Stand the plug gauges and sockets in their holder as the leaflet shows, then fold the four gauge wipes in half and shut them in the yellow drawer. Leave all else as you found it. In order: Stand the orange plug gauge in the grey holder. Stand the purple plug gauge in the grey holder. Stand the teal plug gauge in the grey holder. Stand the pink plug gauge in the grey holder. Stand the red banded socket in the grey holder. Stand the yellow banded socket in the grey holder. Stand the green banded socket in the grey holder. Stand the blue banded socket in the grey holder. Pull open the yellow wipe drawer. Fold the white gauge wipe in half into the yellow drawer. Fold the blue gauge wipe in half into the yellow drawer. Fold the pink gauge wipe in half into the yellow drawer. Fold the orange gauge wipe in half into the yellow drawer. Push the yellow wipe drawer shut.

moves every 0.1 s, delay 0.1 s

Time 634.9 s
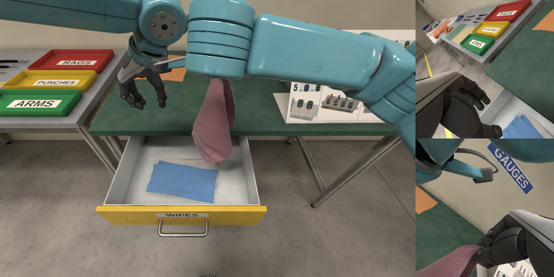C549 R510550344510590543521456587000t516541626i522552626m505546625e571533302 L465568338514599507597488478040t515481625i521425625m504426625e423503292 E500549

hold
hold
hold
hold
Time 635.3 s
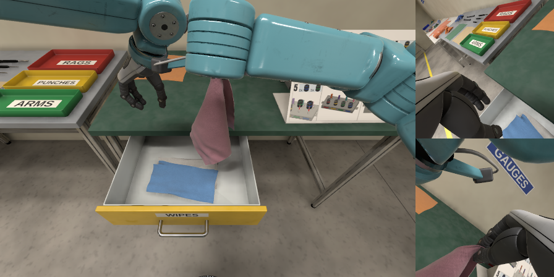C549 R510550344510590543521456587000t516541626i522552626m505546625e571533302 L465568338514599507597488478040t515481625i521425625m504426625e423503292 E500549

hold
hold
hold
hold
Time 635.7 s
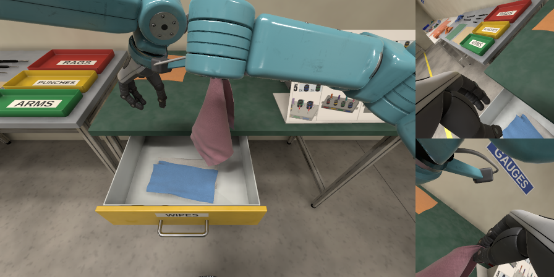C549 R510550344510590543521456587000t516541626i522552626m505546625e571533302 L465568338514599507597488478040t515481625i521425625m504426625e423503292 E500549

hold
hold
hold
hold
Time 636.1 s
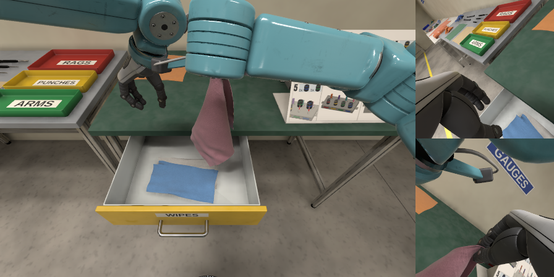C549 R510550344510590543521456587000t516541626i522552626m505546625e571533302 L465568338514599507597488478040t515481625i521425625m504426625e423503292 E500549

hold
hold
hold
hold
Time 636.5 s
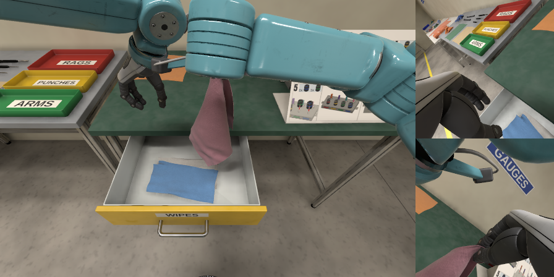C549 R510550344510590543521456587000t516541626i522552626m505546625e571533302 L465568338514599507597488478040t515481625i521425625m504426625e423503292 E500549

hold
hold
hold
hold
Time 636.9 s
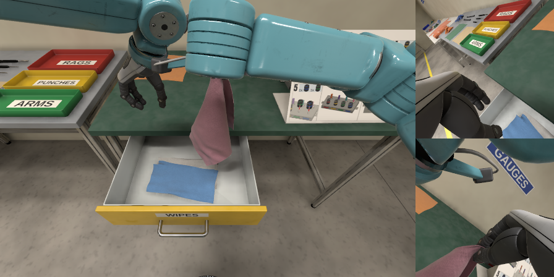C549 R510550344510590543521456587000t516541626i522552626m505546625e571533302 L465568338514599507597488478040t515481625i521425625m504426625e423503292 E500549

hold
hold
hold
hold
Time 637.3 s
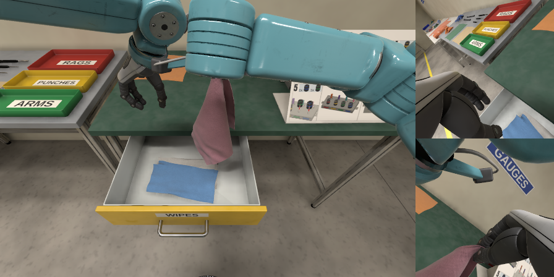C549 R510550344510590543521456587000t516541626i522552626m505546625e571533302 L465568338514599507597488478040t515481625i521425625m504426625e423503292 E500549

hold
hold
R502500500 L494502501499505502500
R503500500e505494499 L488503502499511505500
R504499500e506490498 L484504503499513506500
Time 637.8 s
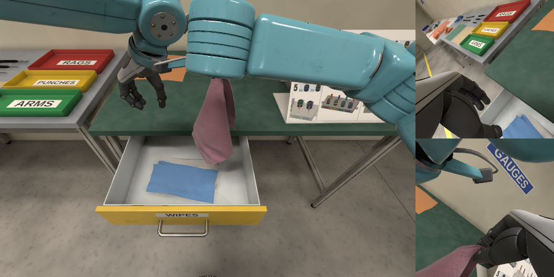C549 R510550344510590543521456587000t516541626i522552626m505546625e572532302 L463568338512599506596490473040t515481625i521425625m504426625e421503291 E500549

R504499500499499500500e506491498 L484504503499513506500
R504499500e506492498 L484504503499513506500
R504500501e506492498 L485505503499514506500
R504500501e505492498 L485504503499514505500
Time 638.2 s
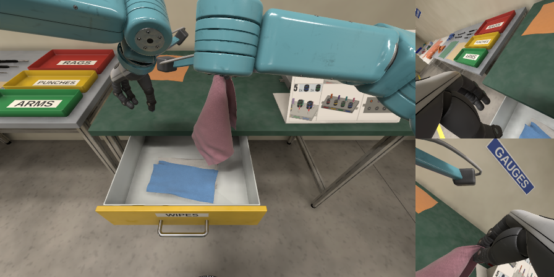C549 R512550344510590543521456588000t516541626i522552626m505546625e575528301 L456570339504600502589498455040t515481625i521425625m504426625e416503290 E500549

R503500500e504492498 L486504502499513505500
R503500500498502500500e500493499 L491507500502514505500
R503499501497504501500e498492499 L498508498506515505500
R502499501497505501500 L502509497508516504500
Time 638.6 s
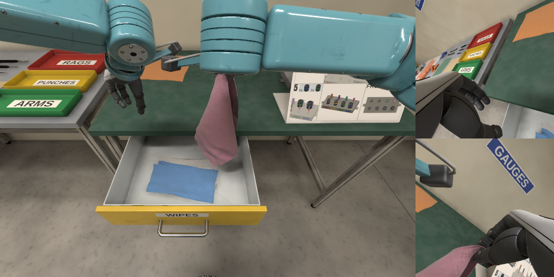C549 R513549344510591541522458588000t516541626i522552626m505546625e575525301 L451572340497600504578505438040t515481625i521425625m504426625e412503288 E500549

R502499500497505501500e496491499 L503509497508516504500
R501499501497505501500 L503510496507516504500
R501499501497505501500e496491499 L503509496507516504500
R502500501496505501500e495491499 L503509496508516503500
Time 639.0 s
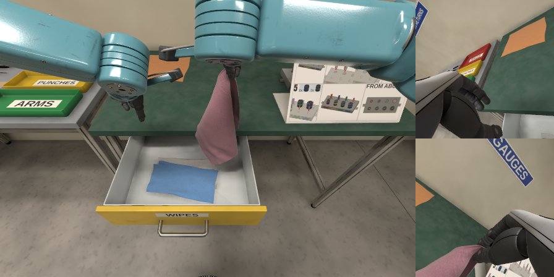C549 R514549344511592536529462588000t516541626i522552626m505546625e573522301 L452576339493598516561517423040t515481625i521425625m504426625e409504287 E500549

R502499501497505501500e497490498 L502509496508516503500e488510498
R502499501497505502500 L502509496507516504500e483515499
R501499501497505502500e496491498 L501510497507516504500e481520499
R502499501496505501500 L502510497508516504500e482523499
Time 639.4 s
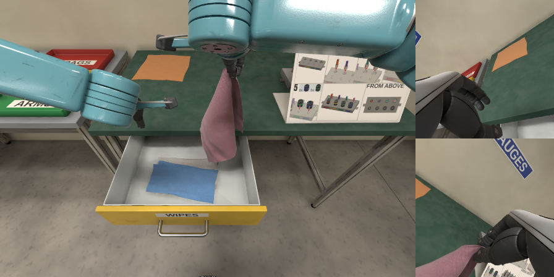C549 R515549344512594531536467587000t516541626i522552626m505546625e572519300 L453580338493596528540529413040t515481625i521425625m504426625e403509286 E500549

R502499500497505501500e496491498 L502510496508516503500e481525497
R502499501497505501500 L502510496507516503500e480525495
R502499501497505501500e496491498 L501509496507516504500e479524492
R502500501496505501500 L501510497508516504500e479524491
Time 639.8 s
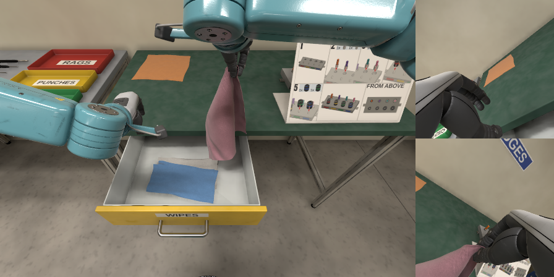C549 R516549344513596526543471586000t516541626i522552626m505546625e570515299 L454583337496592540518540410040t515481625i521425625m504426625e394519284 E500549

R502499501497506502500e496491498 L502510497508515502500e481524490
R502499501497508503500e494490497 L505510495507506497500e488528496
R502499501497509503500e493489497 L509510494507497490500
R502499502496510503500e492487496 L511510493506492487500
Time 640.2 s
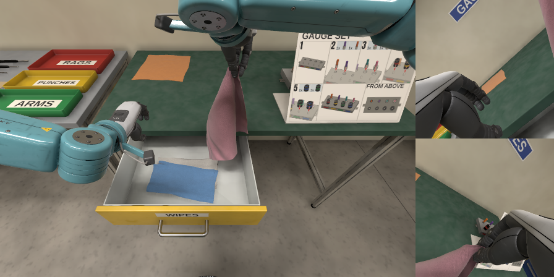C549 R516549345512597520552477582000t516541626i522552626m505546625e568512298 L456587335502587550506549413040t515481625i521425625m504426625e390530283 E500549

R503500502496511503500e490487496 L511510493506492486500
R502499501497511504500e491488496 L511510493506491486500
R502499501497511504500e493490496 L511511493506491486500
R503499501497511504500e493488495 L512510493506491487500
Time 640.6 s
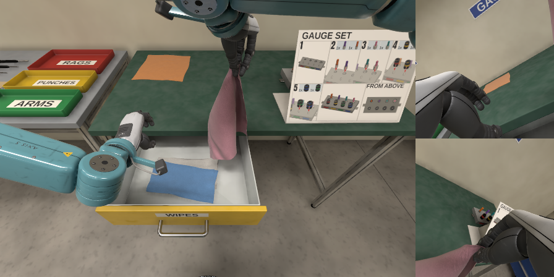C549 R517549345509599513565484574000t516541626i522552626m505545625e565507297 L461591333513580558526554420040t515481625i521425625m504426625e395540288 E500549

R503499501496511503500e491489495 L511510493506492487500
R502499501496511503500e491490495 L511510493506492487500e513533504
R502499502497511504500e491491496 L511511493506491486500e513539500
R502499502497511504500e492491496 L512511493506491486500e514540498
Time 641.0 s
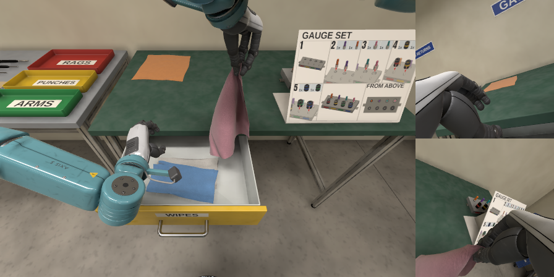C549 R518548345506600507577491563000t516541626i522552626m505545625e561502294 L466595330520572566546553429040t515481625i521425625m504426625e401554290 E500549

R503499501497511504500e491492496 L512511493506492487500e514539495
R503499501497511503500e491493496 L512511493506492487500e514540492
R502499501497510503500e491494496 L512510493506492487500e514544487
R502499501497510503500 L515508494506492487500e515551479
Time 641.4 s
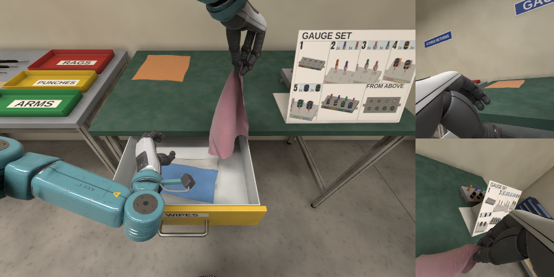C549 R519548346501600502587498550000t516541626i522552626m505545625e558500293 L471599328524562575564548440040t515481625i521425625m504426625e407571287 E500549

R501499501498509504500 L518505495506492487500e519552474
R502500501499509504500 L519503495506491487500e524546474
R502500501499509503500 L520502494506492487500e527538476
R501500501499509503500 L520502494506492487500e529532478
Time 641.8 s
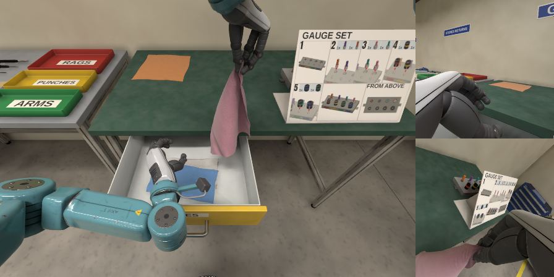C549 R519548346496600499592504538000t516541626i522552626m505545625e556500293 L479601326525551583579538453040t515481625i521425625m504426625e417590276 E500549

R501500500499510503500e495499499 L520502494506492487500e530527480
R501500500499510503500 L520502494506492487500e531523482
R501499501499509503500e495498498 L520502494506492487500e532520481
R501500501499509503500 L520502495506492487500e533518480
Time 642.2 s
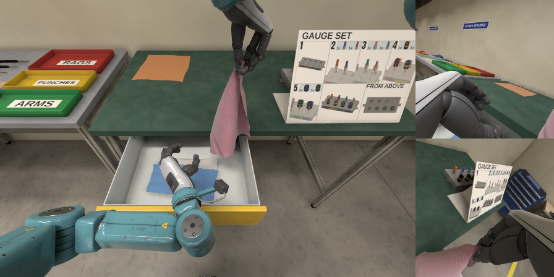C549 R520548346492600498596509525000t516541626i522552626m505545625e554500293 L487601324523539589590526465040t515481625i521425625m504426625e430600268 E500549

R501499501500509503500 L521502495506492487500e534516479
R501500500499509504500 L521503494506492487500e534514478
R501500500499508504500 L519502495505493488500e532510479
R501499500500506502500 L512501497503496493500
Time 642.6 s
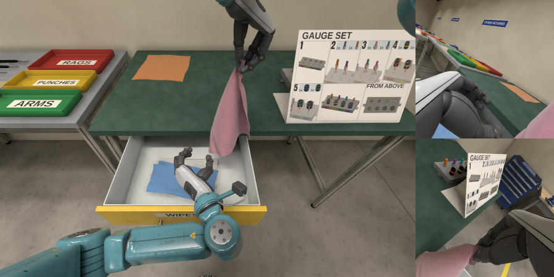C549 R520548346486599499598514512000t516541626i522552626m505545625e553501293 L495602322518527594597511478040t515481625i521425625m504426625e444606259 E500549

hold
hold
L500500500500500500500
hold
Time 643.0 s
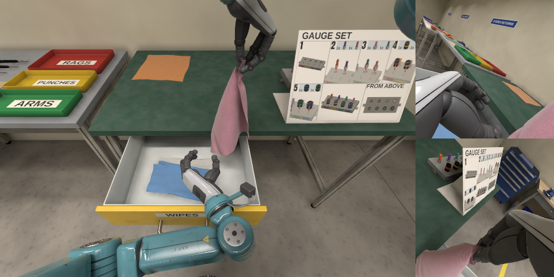C549 R520547346485599499599515509000t516541626i522552626m505545625e553501293 L497602321517525595598507481040t515481625i521425625m504426625e446606258 E500549

hold
hold
hold
hold
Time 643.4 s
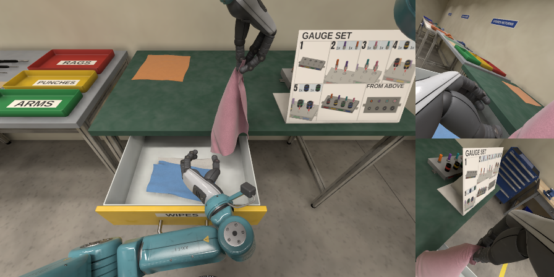C549 R520547346485599499599515509000t516541626i522552626m505545625e553501293 L497602321517525595598507481040t515481625i521425625m504426625e446606258 E500549

hold
hold
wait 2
R495500500500502501500 L503500500t500495500i500505500m500504500
R490500500500504502500 L506500501e507502494
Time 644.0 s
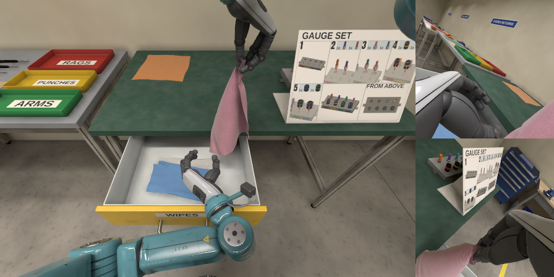C549 R520547346485599499599515508000t516541626i522552626m505545625e552501294 L497602321517525595598507481040t515481625i521426625m504426625e446606258 E500549

R487500500500505502500e487508503 L508499501t500499500i500502500m500501500
R488500500500505502500e488510504 L508499500500501500500t500494499i500502500m500501500
R488501500500505502500e488508502 L507499501t500499500m500502500
R488501500500505502500e485504500 L507499501500501500500t500496499i500502500m500501500
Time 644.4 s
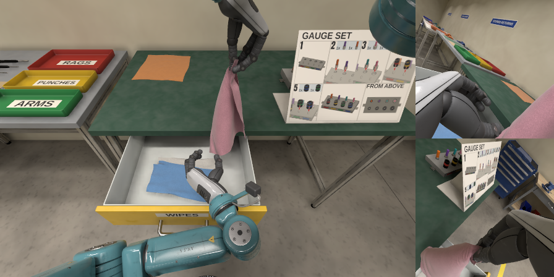C549 R515547346482598500598518502000t516541626i522552626m505545625e547505294 L501601322517525595598507480031t516475624i521430625m504429625e450606257 E500549

R488500500500506502500 L508499501t500501500m500501500
R488499500500505502500 L508500500500501500500
R488500500500505502500 L508499501
R488500500500505502500e482502496 L508499501500501500500i500499500
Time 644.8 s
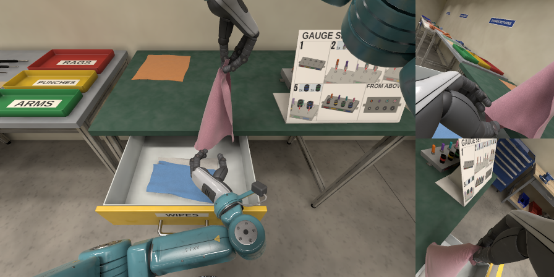C549 R510547346479598501598521494000t516541626i522552626m505545625e541506294 L504601322518525595598507479029t516475624i521431625m504430625e452606257 E500549

R488501500500505502500e479501495 L507499501500501500500
R488500501500505502500e478504493 L507499500
R488501501500506502500e474508494 L508499500500501500500
R489500500501505502500e475508494 L508499501
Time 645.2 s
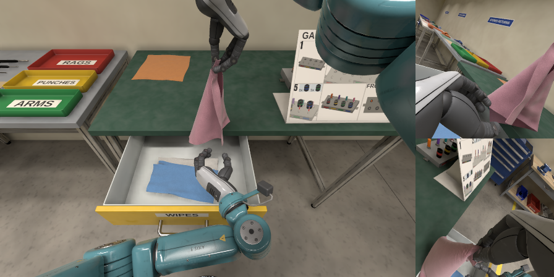C549 R504547347477597503596523487000t516541626i522552626m505545625e531508291 L507600322519525595597507478030t515475624i521430625m504431625e455605258 E500549

R492499500501503501500e484506495 Le503499501
hold
hold
hold
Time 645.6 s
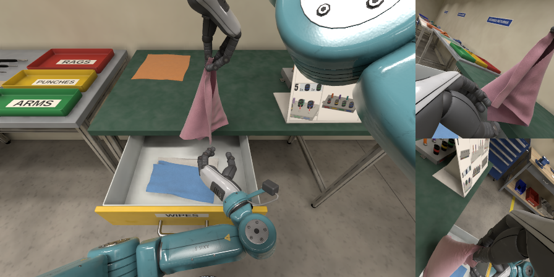C549 R502547347476597505595525483000t517541626i522552626m505545625e527510290 L509600323520525595597507478030t515475624i521430625m504431625e456605258 E500549

hold
hold
hold
hold
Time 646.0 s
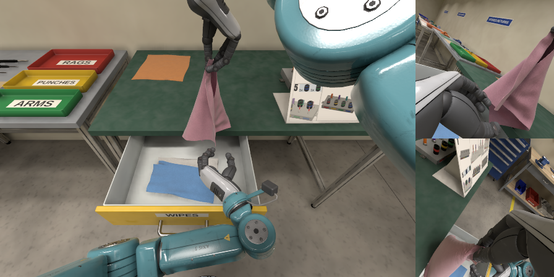C549 R502547347476597505595525483000t517541626i522552626m505545625e527510290 L509600322520525595597507478030t515475624i521430625m504431625e456605258 E500549

hold
hold
hold
hold
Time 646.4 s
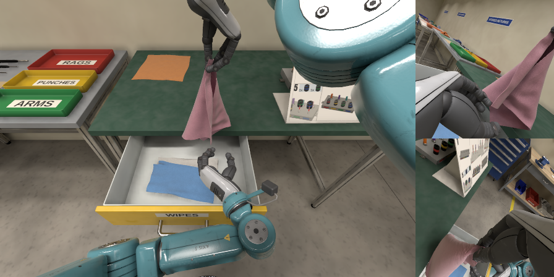C549 R502547347476597504595525483000t517541626i522552626m505545625e527510290 L509600322520525595597507478030t515475624i521430625m504431625e456605258 E500549

hold
hold
hold
hold
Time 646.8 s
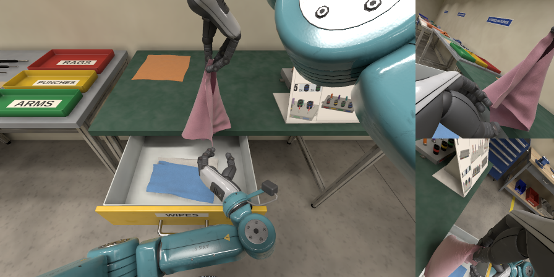C549 R502547347476597505595525483000t517541626i522552626m505545625e527510290 L509600322520525595597507478030t515475624i521430625m504431625e456605258 E500549

hold
hold
hold
hold
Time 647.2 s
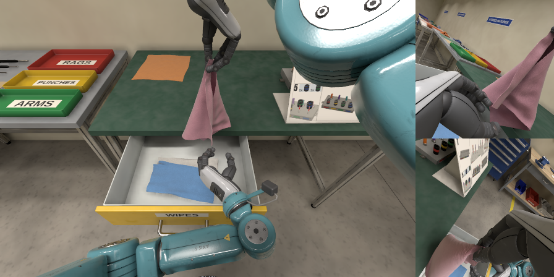C549 R502547347476597504595525483000t517541626i522552626m505545625e527510290 L509600322520525595597507478030t515475624i521430625m504431625e456605258 E500549

hold
hold
hold
hold
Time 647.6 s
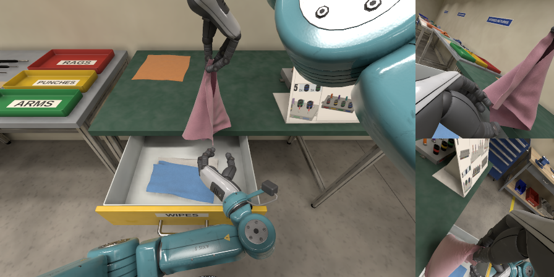C549 R502547347476597504595525483000t517541626i522552626m505545625e527510290 L509600322520525595597507478030t515475624i521430625m504431625e456605258 E500549

hold
hold
L495496503500498499500
L490492505501495498500
L488490506501493498500e500495510
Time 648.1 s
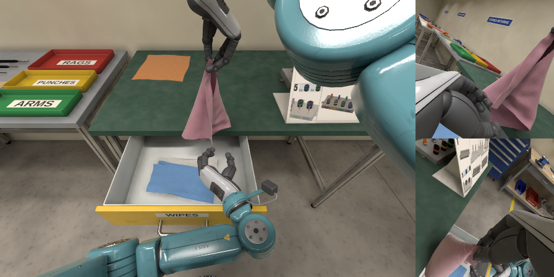C549 R502547347476597505595525483000t517541626i522552626m505545625e527510290 L507599323518524595598506480030t515475624i521430625m504431625e456605259 E500549

L489491507501493498500e499492515
L493494510501495498500e500493513
L497498513500497498500e503495508
L499500514500497499500e504495508
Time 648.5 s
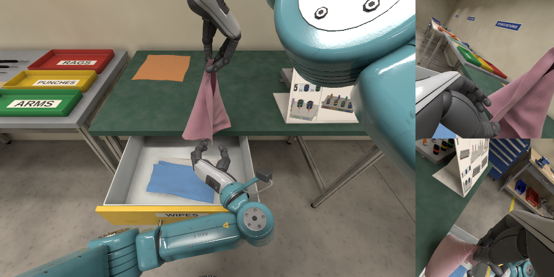C549 R502547347476597504595525483000t517541626i522552626m505545625e527510290 L503596327511523597599504488030t515475624i521430625m504431625e456602263 E500549

L499500515e504493510
L500500515500498499500e504492510
L500500514500498499500e504492510
L500500508500498499500
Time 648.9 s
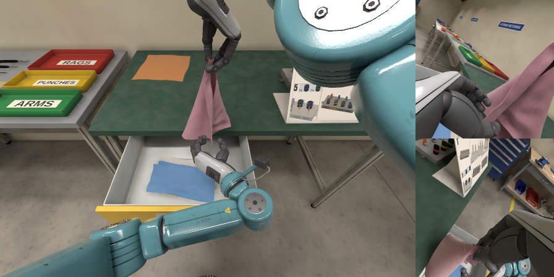C549 R502547347476597505595525483000t517541626i522552626m505545625e527510290 L503596333508522597600502491030t515475624i521430625m504431625e458599268 E500549

hold
hold
hold
hold
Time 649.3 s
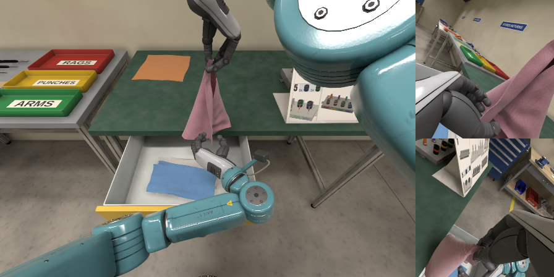C549 R502547347476597504595525483000t517541626i522552626m505545625e527510290 L503596334507522597600502493030t515475624i521430625m504431625e458599268 E500549

hold
hold
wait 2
L500501502t500499500i500502500m500501500
L501501503t500498500
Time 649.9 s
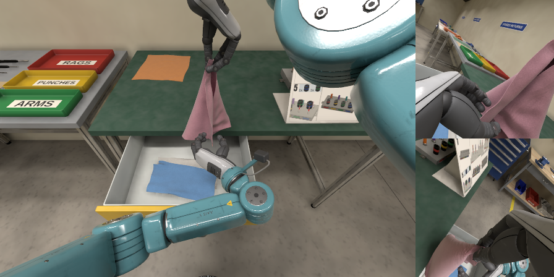C549 R502547347476597504595525483000t517541626i522552626m505545625e527510290 L503596334507522597600502493030t515475624i521430625m504431625e458599268 E500549

Lt501489497i500507498m500503499
Lt500497500i500504500m500504500
Lt499498501i500503501
Li500501501m500503501
